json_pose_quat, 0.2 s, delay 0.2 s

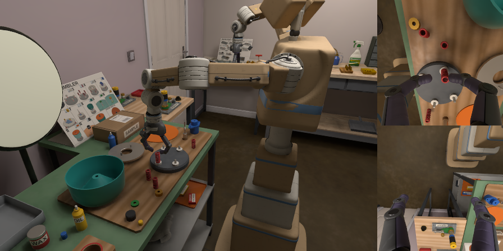R 317 -351 1156, 0 0 -100, 0 100 0, 126, tips 0 -74 146, 0 74 147. L 455 389 962, 0 1 -100, 100 -1 0, 29, tips 0 23 130, 0 -22 131. Base. Camera 5 1092 1495, 36 -82 -45, -92 -39 -1
{"right": {"position": [0.317, -0.351, 1.156], "rotation": [0.001, -0.001, -1.000, -0.001], "gripper": 0.126, "thumb": [0.000, -0.074, 0.146], "index": [0.000, 0.074, 0.147]}, "left": {"position": [0.455, 0.389, 0.962], "rotation": [0.002, -0.709, -0.705, -0.003], "gripper": 0.029, "thumb": [0.000, 0.023, 0.130], "index": [0.000, -0.022, 0.131]}, "base": [0.000, 0.000, 0.000]}

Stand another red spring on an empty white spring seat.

{"right": {"position": [0.317, -0.349, 1.157], "rotation": [0.001, -0.001, -1.000, 0.000]}, "left": {"position": [0.426, 0.458, 0.937], "rotation": [0.001, -0.643, -0.766, -0.001], "thumb": [0.000, 0.024, 0.130], "index": [0.000, -0.023, 0.131]}}
